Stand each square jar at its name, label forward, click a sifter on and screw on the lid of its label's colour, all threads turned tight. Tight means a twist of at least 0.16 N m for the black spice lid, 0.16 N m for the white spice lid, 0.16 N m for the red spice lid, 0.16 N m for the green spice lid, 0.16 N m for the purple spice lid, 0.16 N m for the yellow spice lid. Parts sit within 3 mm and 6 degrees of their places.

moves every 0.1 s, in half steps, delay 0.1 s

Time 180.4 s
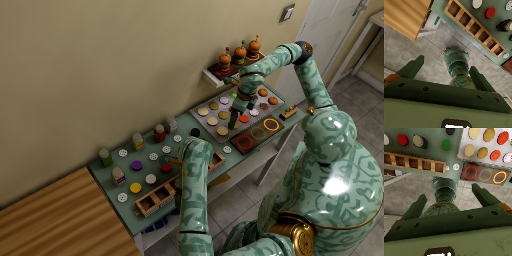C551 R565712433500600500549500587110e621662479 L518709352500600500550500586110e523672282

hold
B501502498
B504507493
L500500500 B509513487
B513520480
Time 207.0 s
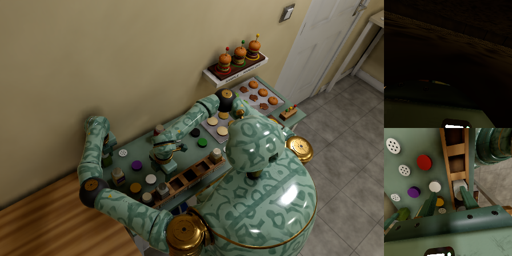C551 R495758392499600500568500426057e550693439 L433774420501600500577500563045e446711348

R488498624501490499500 L500496500500500500493
R490500624500490500500 L500484500
R490500624500490500500 L504464499500504500500
R490500624500490500500 L516444496500518500500
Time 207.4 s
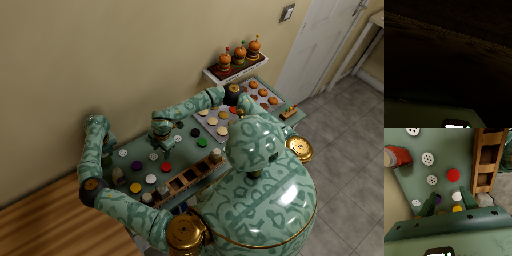C551 R492759421500600499574500432057e558693447 L433772420501600500578500563045e446711348

R489500623501490501500 L530436494500540500500
R489506620501490501500 L550454492500570500500
R489508614501490501500 L567480489500596500500
R492508587501492501500 L575496487499610499500
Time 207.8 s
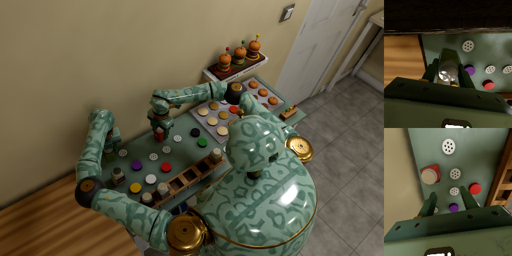C551 R489760446500600499578500438057e561693449 L441762419500600500595500531045e444706346

R494504555503494500500 L578498487499614499500
R498502524 L583498486499616499500
L581498487500616500500
R501500499500500500500 L581500487500614500500
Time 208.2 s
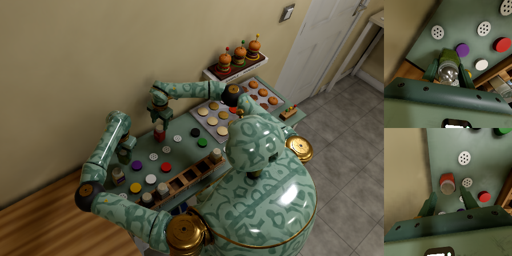C551 R488761457500600500580500440057e560695448 L457762416500600500588500452045e444710344

L580500486499614499500
L580498486499614499500e511530514
L578498487500614500500
L578498487500614500500
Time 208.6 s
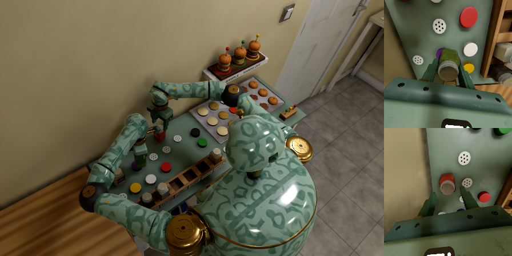C551 R488761457500600500580500440057e560695448 L473762413500600500524500403045e445715346

L578498487499614499500
L581500487499614499500
L581500487500614500500e529534528
L580498486500614500500e533538529
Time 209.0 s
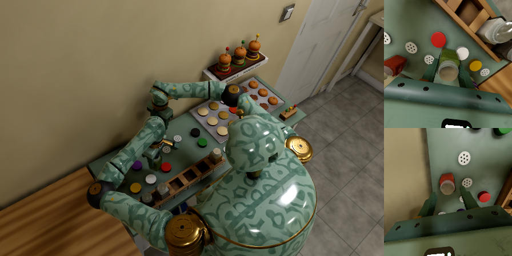C551 R488761457500600500580500440057e560695448 L487762411500600499454500411045e449720351

L580498486499614499500
L578500487499614499500
R500498500 L578500487499614499500e534518534
L578498487501614499500e534512534
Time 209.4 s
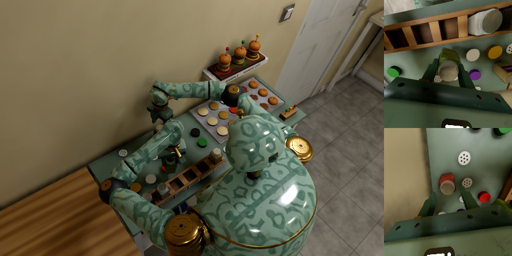C551 R488761457500600500580500440057e560695448 L505762409500600499401500484045e456727358

L578498487501612499500e534504536
L575500487499608499500e534496536
L568498488499598499500e536500532
L551498490500572500500e528500524
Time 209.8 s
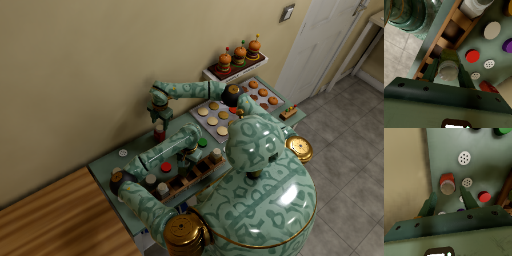C551 R488761457500600500580500440057e560695448 L521763406500600499419500559045e463728366

L531498493500544500500e514494515
L513498496500520500500e501490507
hold
hold
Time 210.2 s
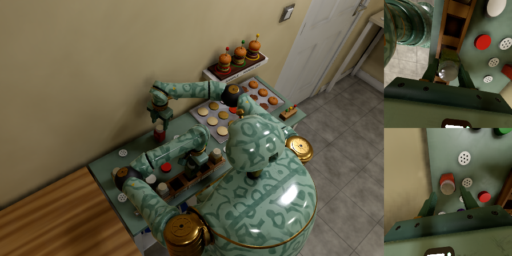C551 R488761457500600500580500440057e560695448 L527762405500600500439500579045e467727369

hold
hold
L500498500500500500500
hold
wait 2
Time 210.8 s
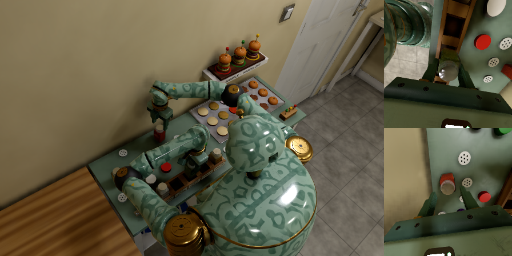C551 R488761457500600500580500440057e560695448 L527762405500600500439500579045e467727369

L499500496
L499502493501500499500
L499504493
L497506494
L499510496
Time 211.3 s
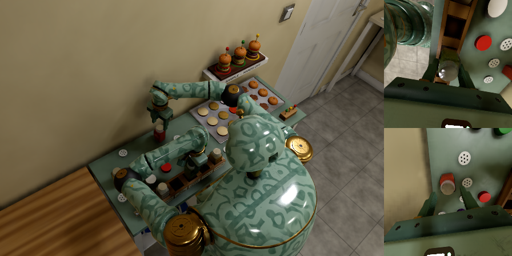C551 R488761457500600500580500440057e560695448 L526763404501600500439500579045e466728368

L500516497
L501522499
L500526500
L500528497
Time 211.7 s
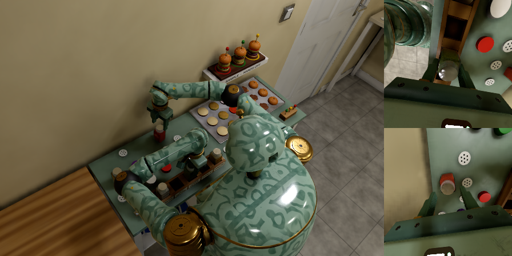C551 R488761457500600500580500440057e560695448 L526766404501600500439500579045e466731367

L500524497
L501516499
R501500499 L500510500500500500511
R501512501500508500500
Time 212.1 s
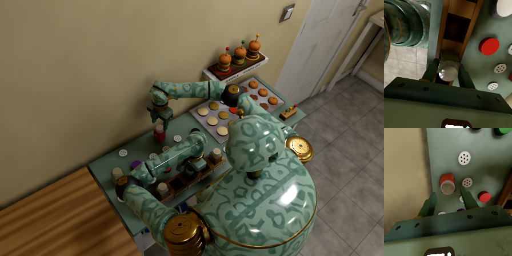C551 R488761457500600500580500440057e560695448 L526771404501600500439500579045e467736365

R501528501503514500500 L500500500
R500544503503512500500 L501486499
R500554500500504500500 L500468500
R501550499 L499442499
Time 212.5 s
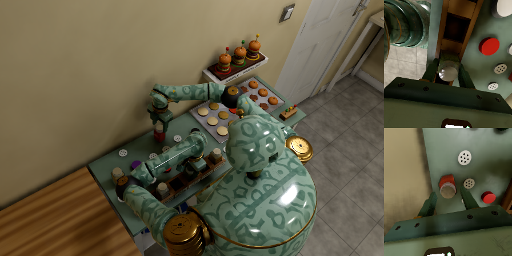C551 R488766457500600501576501435057e559698448 L526771404501600500439501579045e467735365

R501540499 L490428498500494500500e482436516
R500524500 L463444496500478500500
R500512500501500501483 L434472494500458500500
L404492491500442500500
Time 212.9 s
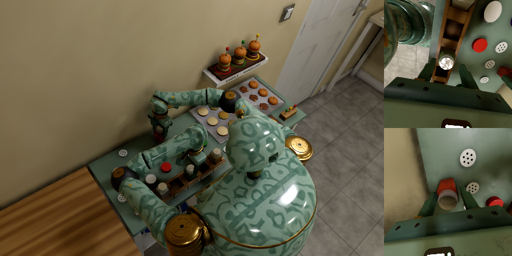C551 R488775457500600500576500435057e558704448 L523759404501600500434500575056e463724367

R499500499500500500500 L386496489500430500500
L374498489497424500500
R499496499500500500493 L374498489499424501500e446488416
R501482499 L374500489500426500500
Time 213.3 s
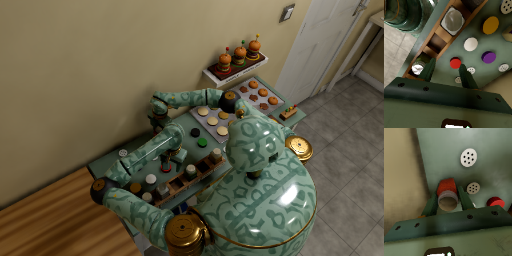C551 R488775457500600500576500435046e558704448 L501758401501600500407501537056e449719352

R504464496500498500500 L374500489500426500500
R508446482500490500500 L376500488499424501500
R513438461500478500500 L377502489499426501500
R523454431500460500500 L380506489499428501500
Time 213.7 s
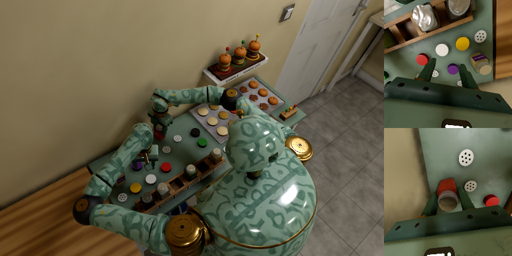C551 R488769456500600501578501437046e560700449 L475758399502600500401502483056e441717336

R533478406500442500500 L387508488500432503500
R538494388500432497500 L418506492500450503500
R539498381500428497500 L451504494501470501500
R541498380499426499500 L479502498501486501500
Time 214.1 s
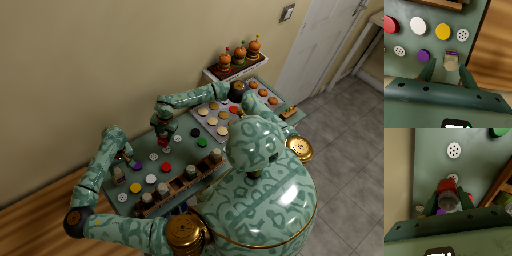C551 R494763439499600501595501470046e565693452 L452760397501600500420501441056e439715326

R542498378499426499500e492494494
R541500377499426499500
R541500380499428499500
R538498388499432499500
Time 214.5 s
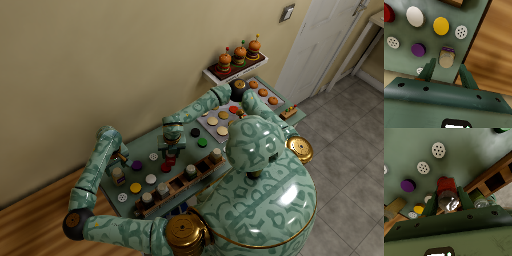C551 R503763414500600501598500521046e564691451 L450760397501600500424501435056e439716325

R533498401499440499500
R522500430499458499500
R513500458500474500500
hold
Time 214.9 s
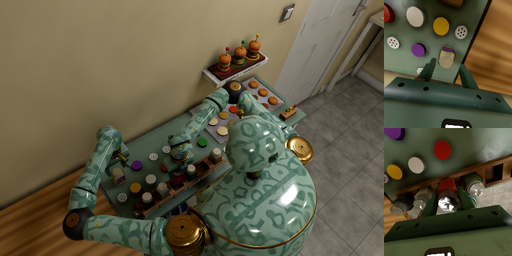C551 R510763395500600501581500559046e558688446 L450760397501600500423501436056e439715325

R503498494
hold
hold
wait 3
R499502499499500499500 L501502501500506500500
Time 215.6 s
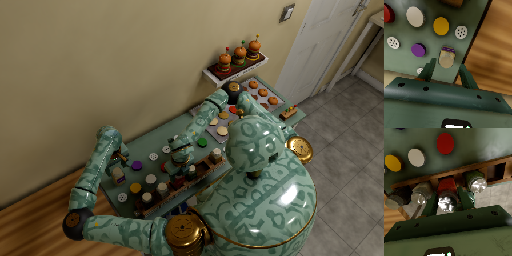C551 R510763393500600501578500563046e557688445 L450760397501600500423501436056e439715325

R496508498497500500500 L503508503500512500500
R496514498 L501516504500514500500
R500516500 L503522503500512500500
R501520499 L501536501
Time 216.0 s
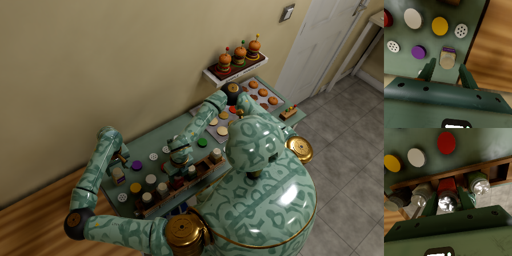C551 R510765392500600500578500563046e557690445 L450763398501600500419501442056e439717326

R501526499 L501548499
R500528500 L500548500
R501524499 L500540500
R501514499 L500524500
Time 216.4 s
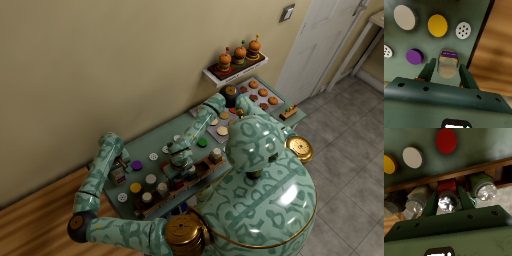C551 R510771392500600500578500563046e556693445 L450772398501600500418501443056e440722326

R501508499500500500511 L501512499500500500483
hold
hold
R500500500
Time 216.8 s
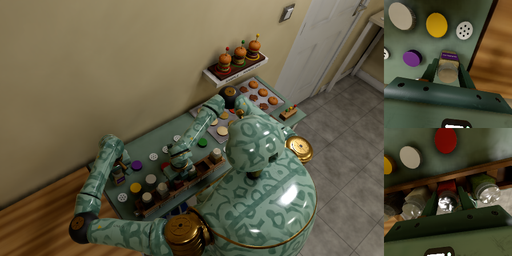C551 R510773392500600500578500563046e556694445 L450774398501600500418501443047e441724326

hold
L501500499499500501490
R501496499
R501482499
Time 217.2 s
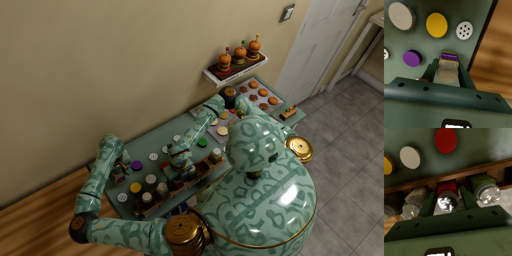C551 R510773392500600500578500563057e556695445 L450774398500600500418500443046e441724326

R501464499 L501496499
R501442501 L503482500
R506430503500500500494 L506462500
R517446512500504500500 L517434503
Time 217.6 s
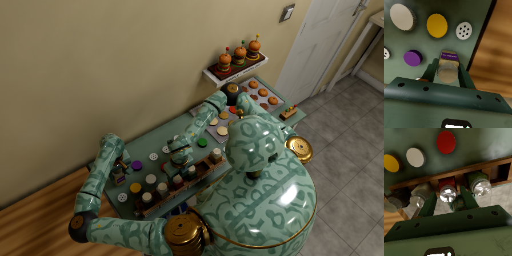C551 R510764393500600500578500563057e557690445 L450772398500600500418500443046e441724326

R530472524500508500500 L534412507501500499500
R552492541500512500500 L559402513
R572498559500516500500 L584404517500498500500
R587500572500520500500e596504555 L606420519
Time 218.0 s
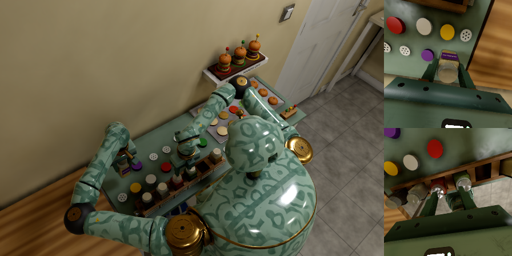C551 R517759399499600499582501557051e564685450 L459755399501600500418501443046e439714329

R595500578500522497500 L620442522500498500500
R598500578500524497500 L625470522
R598500578500524500500 L627488524499498499500
R598500578500524500500 L627496524500498497500e543488581
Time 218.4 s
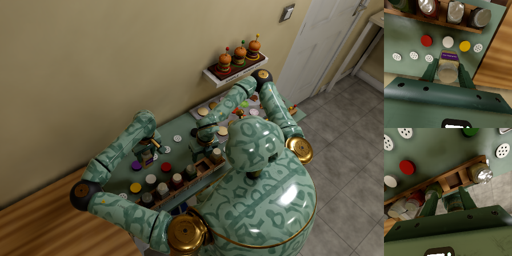C551 R536759416500600499590501543051e586685461 L482745404500600500419500442046e442703342

R597500579501524499500 L627498524501498499500e551492584
R595500578501524499500 L625498522501498499500
R594504577500524497500 L624500521500498500500
R585522571500520497500 L625498522500498500500
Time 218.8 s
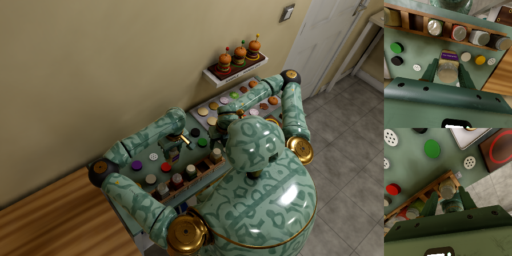C551 R556759432499600499596501527051e616686465 L508745409500600500420500441046e452700360

R573546560501518499500 L622500522501498499500
R552572544501512499500 L610510520501498499500
R532584528501508499500 L593526517501498499500
R514572515 L567554513e553546536
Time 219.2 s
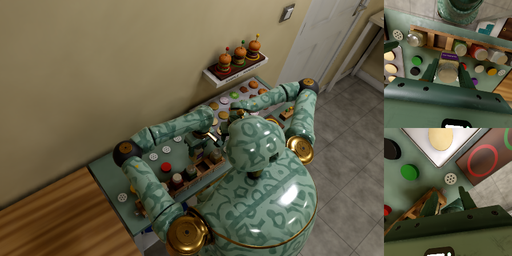C551 R569770444500600499599500517051e636693461 L532747414500600500420500439046e468697375

R504548504 L546576509
R500524500 L524570502
L508550500
L501526499
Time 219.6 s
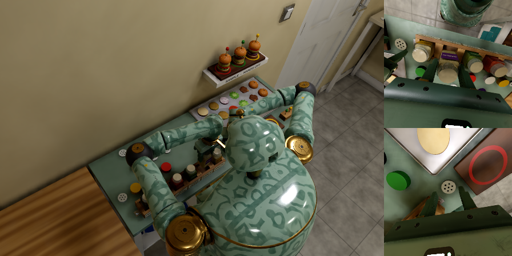C551 R570779445500600500599500516051e636698462 L541760416501600500421500439046e476707381

hold
hold
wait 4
L499500496499504501500
L497500494499508501500
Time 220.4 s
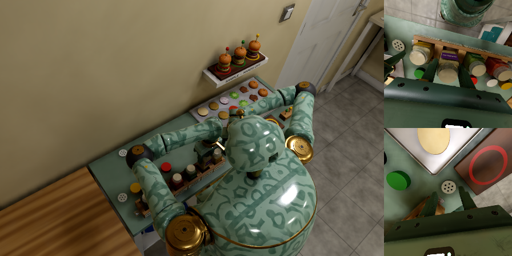C551 R570779445500600500599500516051e636698462 L541762416501600500421501439046e476710381

L499504493500510500500
L500506494500508500500
L500512497
L499516499
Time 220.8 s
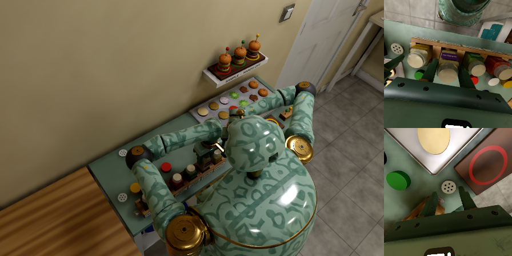C551 R570779445500600500599500516051e636698462 L540764414500600500417500444046e476711380

L499522499
R501500499 L499526499
R503510500 L501528499
R503522503 L501524499
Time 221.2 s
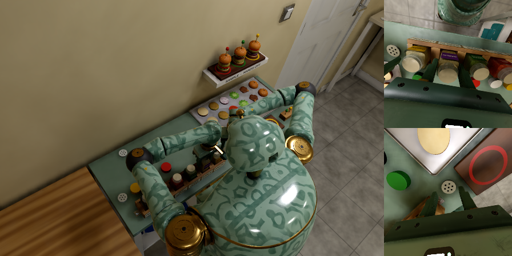C551 R570779445500600500599500516051e636698462 L540768414500600499417500444046e476714380

R503532503 L500516500
R501532501 L499510499500500500510
R501522499
R501510499500502500482 L501498499
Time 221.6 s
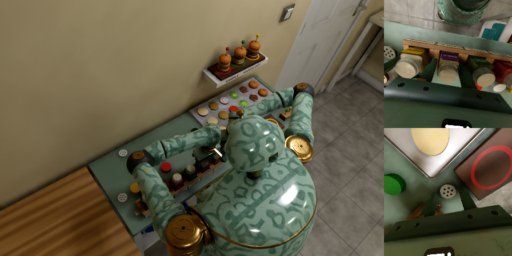C551 R570785446500600500599500516051e635700462 L540772415500600499417500444056e476717379

L501482499
R499500499 L500464500
R499498499 L496442501500496500500
R500496500501500501493 L489428502500490500493e490448501
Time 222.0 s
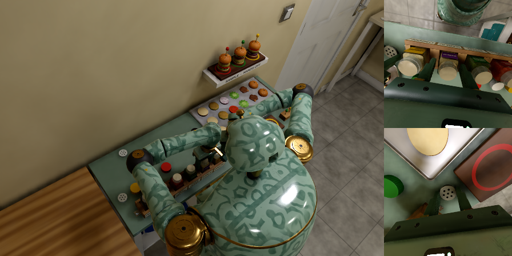C551 R571786446500600500599500515038e635701462 L540769414500600499417500444056e476715380

R500482500501498501504 L467444509500472500500
R500464497 L443472515500452500500
R492438494500494500500 L414492523500428500500
R482416490499488499500 L392500528500410500500
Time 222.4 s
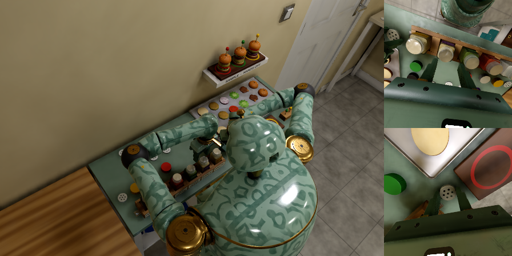C551 R571782445499600500599501516038e636699462 L534758416500600500429500429049e472706378

R467404479499476499500 L382514532500402500500
R451406469501466499500e447444511 L379530532500400500500
R439424461501458499500e426442512 L379550532501398501500
R432446457499452499500 L380566530501400501500
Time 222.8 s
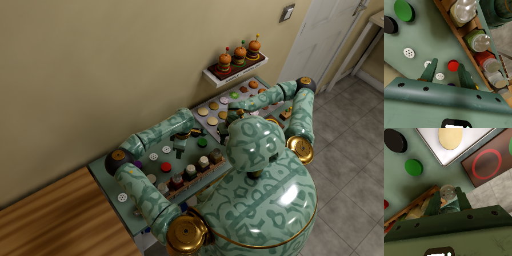C551 R566767443500600500596500527038e632690462 L514760421501600499480499402049e461703369

R436470461497456500500 L393570526501412501500
R450490467499464501500 L412564523501426501500
R468504481501478501500 L442542514501450501500
R483510488501488501500 L469524507501472501500
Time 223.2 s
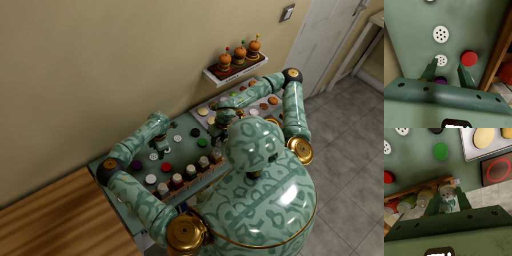C551 R551757434500600500582500558038e615683464 L488775428501600500551499414049e456708364

R493508496500494500500 L489510502
R499502499 L499504501500498500500
hold
hold
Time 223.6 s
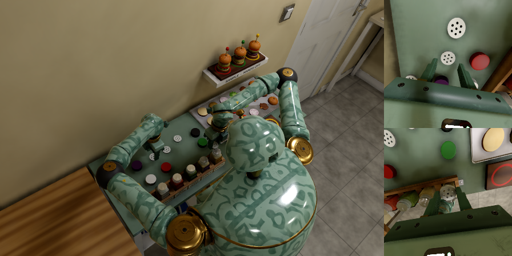C551 R549758432500600500578500563038e611684464 L484778429500600500562500421049e455710363

L501498499
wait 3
L501500501
L503504503
L506512503
